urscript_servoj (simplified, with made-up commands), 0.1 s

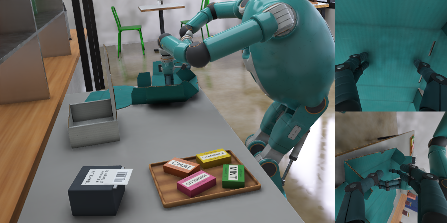R joints 69 80 -61 124 131 -31 -63, 400 -73 120, 2 88 -48, 3 48 88, 36, tips 0 -26 145, 12 27 147, -12 27 147. L joints 88 36 -63 92 73 -93 -19, 496 39 18, 1 -1 -100, 1 100 -1, 101, tips 0 60 145, 12 -58 146, -12 -58 147. Torso joints 416. Base. Camera 443 1693 550, 4 -93 -35, -100 -1 -8
right: servoj([1.1981, 1.4046, -1.0593, 2.1565, 2.2900, -0.5404, -1.0939])
right: rq_move(182)
right: set_thumb([0.000, -0.026, 0.145])
right: set_index([0.012, 0.027, 0.147])
right: set_middle([-0.012, 0.027, 0.147])
left: servoj([1.5382, 0.6336, -1.0953, 1.6028, 1.2684, -1.6213, -0.3353])
left: rq_move(51)
left: set_thumb([0.000, 0.060, 0.145])
left: set_index([0.012, -0.058, 0.146])
left: set_middle([-0.012, -0.058, 0.147])
set_torso([0.416])
set_base([0.000, 0.000, 0.0000])

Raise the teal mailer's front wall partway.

right: servoj([1.2243, 1.3637, -1.0483, 2.0684, 2.3029, -0.5853, -1.1292])
right: rq_move(174)
right: set_thumb([0.000, -0.029, 0.146])
right: set_index([0.012, 0.028, 0.147])
right: set_middle([-0.012, 0.028, 0.147])
left: servoj([1.5212, 0.6265, -1.1112, 1.5880, 1.2516, -1.6011, -0.3446])
left: rq_move(55)
left: set_thumb([0.000, 0.056, 0.147])
left: set_index([0.012, -0.060, 0.147])
left: set_middle([-0.012, -0.060, 0.146])
set_base([0.000, 0.000, 0.0001])
